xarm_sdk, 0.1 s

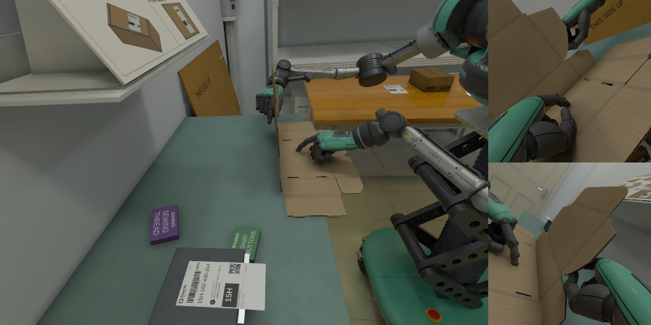R 610 -144 848, 12 48 -87, 30 82 49, 0, tips 32 78 94, 29 108 122, 5 40 64, -10 37 58, -22 37 54. L 478 -1 785, 33 -14 -93, -89 30 -35, 0, tips 32 -78 95, 29 -112 120, 5 -40 64, -10 -37 59, -22 -38 55. Base. Camera 604 647 1201, 11 -84 -54, -99 -9 -7
right.set_servo_cartesian([610.3, -144.2, 848.1, 150.7, -2.4, 161.2])
right.set_gripper_position(0)
right.move_thumb(32.2, 78.1, 94.4)
right.move_index(29.3, 107.8, 122.0)
right.move_middle(5.4, 40.3, 64.0)
right.move_ring(-10.0, 37.2, 58.5)
right.move_little(-22.3, 37.5, 54.3)
left.set_servo_cartesian([478.5, -0.9, 784.8, -159.2, -1.4, -109.2])
left.set_gripper_position(0)
left.move_thumb(32.2, -78.1, 94.7)
left.move_index(29.1, -111.7, 120.2)
left.move_middle(5.4, -40.0, 63.8)
left.move_ring(-9.6, -37.4, 58.7)
left.move_little(-21.8, -37.7, 54.9)
base.move(0.0, 0.0, 0.0)

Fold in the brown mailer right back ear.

right.set_servo_cartesian([635.8, -143.4, 838.4, 146.1, -0.6, 153.3])
right.move_thumb(32.7, 77.7, 94.0)
right.move_index(28.5, 109.2, 121.2)
right.move_middle(5.4, 40.7, 64.8)
right.move_ring(-10.1, 37.4, 58.4)
right.move_little(-21.6, 36.8, 54.9)
left.set_servo_cartesian([476.3, 1.8, 765.3, -163.1, -0.4, -109.2])
left.move_thumb(31.6, -76.5, 96.7)
left.move_index(27.1, -81.7, 126.3)
left.move_middle(5.4, -40.0, 63.7)
left.move_ring(-9.6, -37.4, 59.1)
left.move_little(-21.8, -38.0, 54.7)
base.move(0.0, -0.1, 0.0)
